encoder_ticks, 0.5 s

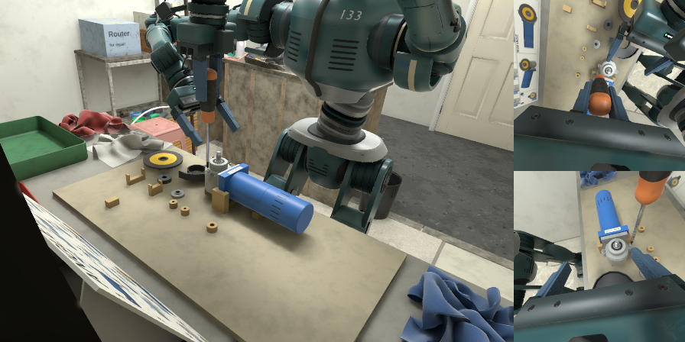R joints 66 68 -80 127 -69 46 -48, 347 -108 136, 0 77 -64, 100 1 0, 110. L joints 117 3 -102 83 -62 84 -7, 420 -60 252, 0 0 -100, -99 -12 0, 29. Torso joints 421. Base. Camera 875 406 438, -71 -52 -47, -62 78 7
2804,2826,1141,3488,1264,2573,1501,110,3377,2082,889,2992,1343,3004,1964,29,421,0,0,2048

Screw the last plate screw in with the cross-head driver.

2803,2826,1141,3488,1263,2572,1501,110,3450,2061,798,2992,1434,2939,2615,0,422,0,0,2048
